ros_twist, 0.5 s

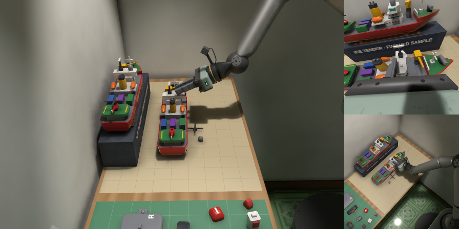R 696 -113 119, 91 0 -42, -4 -100 -7, 23. Camera 660 850 649, 6 -83 -55, -100 -3 -6

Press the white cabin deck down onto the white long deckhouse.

twist: {linear: {x: 0.011, y: -0.002, z: 0.016}, angular: {x: 0.12, y: 0.88, z: -0.08}}
gripper: {position: 0.023}
